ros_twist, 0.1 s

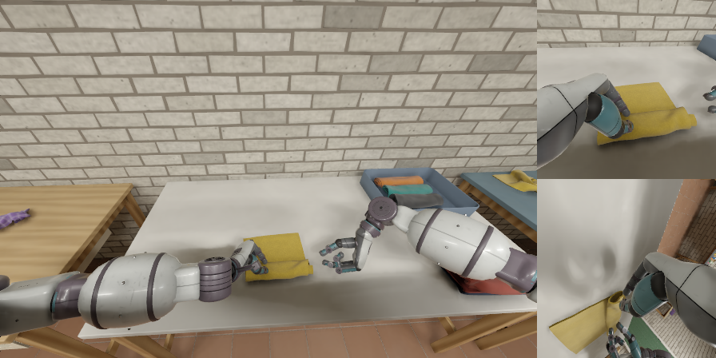R 539 -206 864, 8 90 -42, -76 -22 -61, 2, tips 21 42 153, 24 74 155, 9 54 93. L 523 17 844, 5 -53 -85, -98 -18 6, 2, tips 21 -42 153, 24 -74 155, 9 -55 93. Base. Head 0 38. Camera 175 0 1503, 79 0 -62, 0 -100 0

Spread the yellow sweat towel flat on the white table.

right_twist: {linear: {x: 0.020, y: 0.012, z: 0.062}, angular: {x: -0.22, y: -1.06, z: 0.50}}
right_gripper: {position: 0.002}
right_thumb: {thumb_x: 0.000, thumb_y: 0.000, thumb_z: 0.000}
right_index: {index_x: 0.000, index_y: 0.000, index_z: 0.000}
right_middle: {middle_x: 0.000, middle_y: 0.000, middle_z: 0.000}
left_twist: {linear: {x: 0.008, y: 0.002, z: 0.057}, angular: {x: 0.07, y: 0.03, z: -0.03}}
left_gripper: {position: 0.003}
left_thumb: {thumb_x: 0.000, thumb_y: 0.000, thumb_z: 0.000}
left_index: {index_x: 0.000, index_y: 0.000, index_z: 0.000}
left_middle: {middle_x: 0.000, middle_y: 0.000, middle_z: 0.000}
cmd_vel: {linear: {x: 0.000, y: 0.000}, angular: {z: 0.00}}
head: {pan: 0.00, tilt: 0.00}
